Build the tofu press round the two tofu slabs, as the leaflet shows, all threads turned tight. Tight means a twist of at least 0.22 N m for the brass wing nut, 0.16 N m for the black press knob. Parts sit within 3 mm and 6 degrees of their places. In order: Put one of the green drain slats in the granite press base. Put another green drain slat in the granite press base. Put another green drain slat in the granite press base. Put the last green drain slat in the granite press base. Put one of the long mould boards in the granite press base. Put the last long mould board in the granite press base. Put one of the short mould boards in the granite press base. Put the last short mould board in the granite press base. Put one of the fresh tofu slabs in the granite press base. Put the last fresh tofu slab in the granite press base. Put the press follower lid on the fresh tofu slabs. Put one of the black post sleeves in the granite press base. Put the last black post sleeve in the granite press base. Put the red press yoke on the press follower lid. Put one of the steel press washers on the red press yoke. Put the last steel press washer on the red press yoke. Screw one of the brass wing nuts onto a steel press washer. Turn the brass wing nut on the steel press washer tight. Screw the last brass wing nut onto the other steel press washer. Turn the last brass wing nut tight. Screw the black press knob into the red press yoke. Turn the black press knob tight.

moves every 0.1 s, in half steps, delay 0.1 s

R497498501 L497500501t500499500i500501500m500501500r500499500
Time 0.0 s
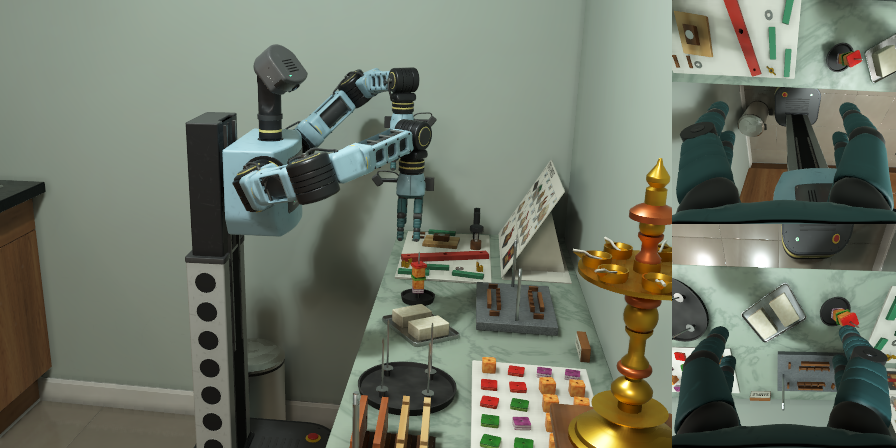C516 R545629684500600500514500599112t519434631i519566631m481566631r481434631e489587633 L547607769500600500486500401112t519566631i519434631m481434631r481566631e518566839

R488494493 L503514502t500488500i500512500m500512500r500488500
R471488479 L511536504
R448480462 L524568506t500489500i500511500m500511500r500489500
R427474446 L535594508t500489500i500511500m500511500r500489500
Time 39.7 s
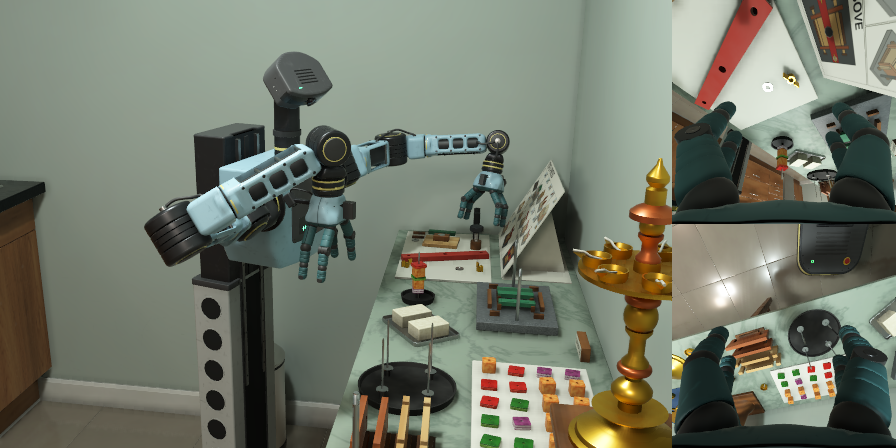C516 R498617588500600500544500590112t519434631i519566631m481566631r481434631e432597571 L606651779481595475580500440100t518558631i519442631m481442631r481558631e542605799

L483506571500416500500
L484506569500416500500e445534524
L484508569502416501500
L484508569499416502500
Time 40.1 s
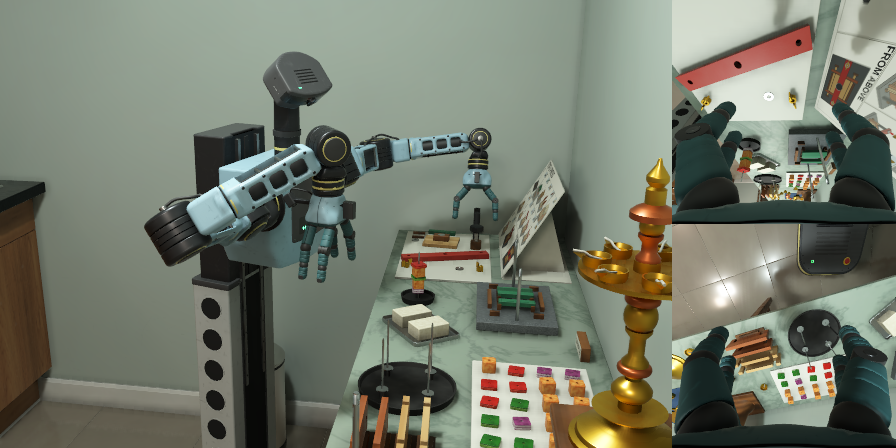C516 R498617588500600500544500590112t519434631i519566631m481566631r481434631e432597571 L604652791496595469599499486100t518558631i519442631m481442631r481558631e532610805

L484508569499416502500
L484508569500418500500
L483508568500418500500e453528510
L483506568500416500500e452528508
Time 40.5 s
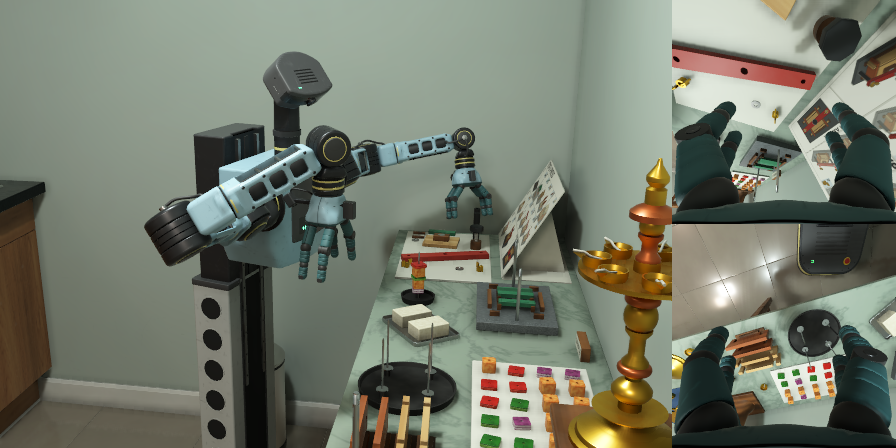C516 R498617588500600500544500590112t519434631i519566631m481566631r481434631e432597571 L602654803511595470594500535100t518558631i519442631m481442631r481558631e523615808

L483506566500416500500e456526505
L485506567500416500500e459520504
L485508567500416500500e466516504
L485508567500416500500e469512503
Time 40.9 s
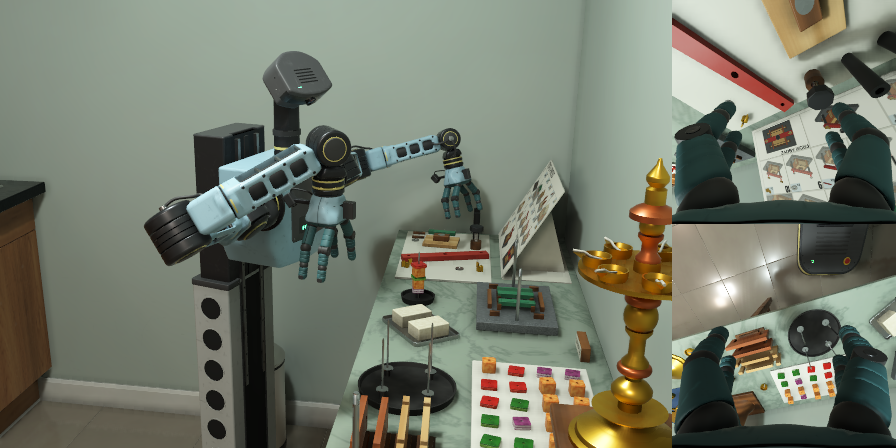C516 R498617588500600500544500590112t519434631i519566631m481566631r481434631e432597571 L600655815524595478565501576100t518558631i519442631m481442631r481558631e515619809

L483508566502416501500e471510502
L483506566502416501500e477510501
L485506567500416500500
L485506567500416500500
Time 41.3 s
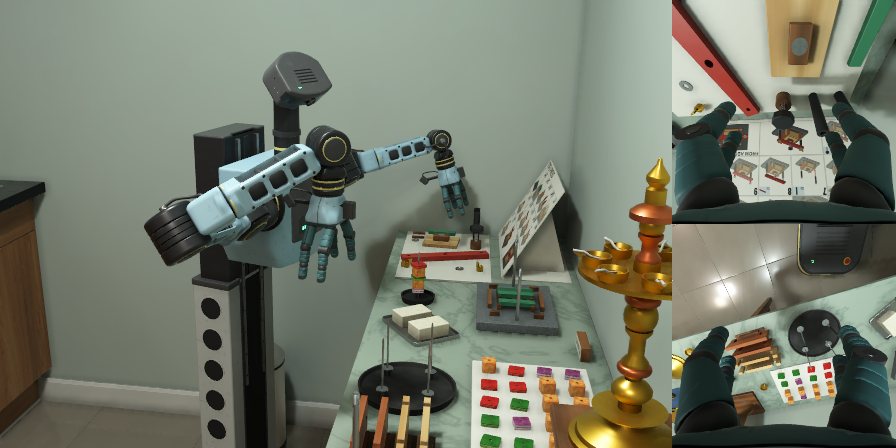C516 R498617588500600500544500590112t519434631i519566631m481566631r481434631e432597571 L597657827531595493520501598100t518558631i519442631m481442631r481558631e510621809

L488508567500416500500
L488508567502416501500e496496500
L488508567503416499500e504498500
L488512567503416499500e512498500
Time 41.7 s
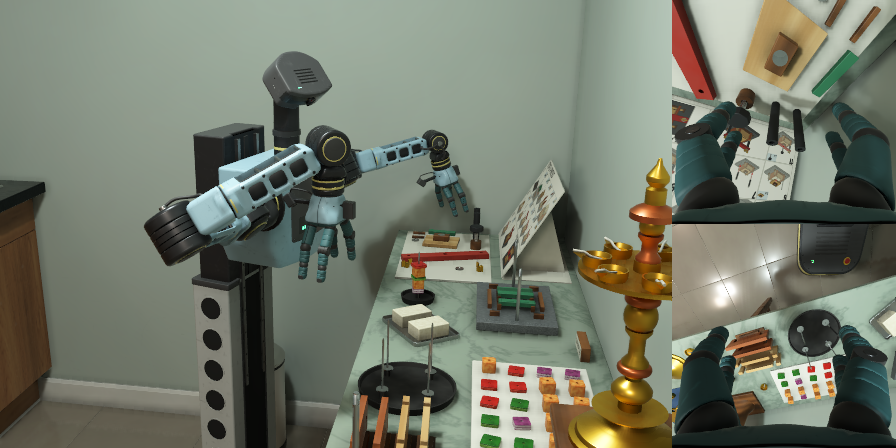C516 R498617588500600500544500590112t519434631i519566631m481566631r481434631e432597571 L595658839530595508470501595100t518558631i519442631m481442631r481558631e508621809

L488522567501416498500e516496500
L488536567500416500500e522492498
L488546567502416501500e530494496
L489552565502418501500
